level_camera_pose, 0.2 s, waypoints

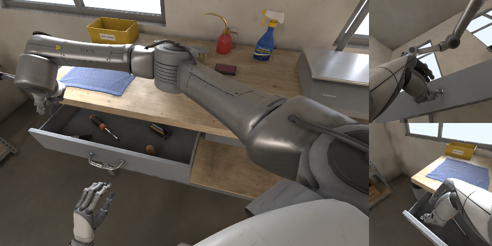R -477 448 456, -50 86 -14, -5 13 99, 19, tips 14 26 134, 16 75 135, 7 47 80, -11 44 71. L -250 616 227, 35 14 93, 14 97 -20, 32, tips 15 -26 134, 25 -75 135, 6 -75 135, -11 -75 131. Camera 668, 0 76 65, 100 0 0
R381612364450586486495513599019t500500500i500500500m500500500r500500500 L438654307535514593514597480032t500500500i500500500m500500500r500500500

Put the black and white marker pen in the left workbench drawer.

R380607363451586486495513599019r500501499 L438654307535515592514597479033i500499501r500499500
